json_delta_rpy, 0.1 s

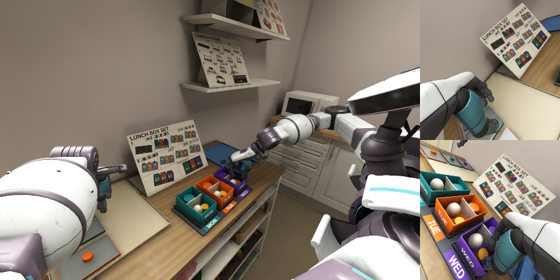R 594 -172 74, 0 -6 -100, 91 42 -3, 17, tips 22 32 153, 23 84 155, 9 54 84. L 755 410 155, 0 0 -100, -92 39 0, 43, tips 22 -26 153, 34 -90 155, 9 -90 154. Base. Camera 178 552 628, 60 -69 -41, -73 -68 7

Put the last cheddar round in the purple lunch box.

{"right": {"position": {"x": -0.2, "y": -0.2, "z": 4.5}, "grip": 0.15}}
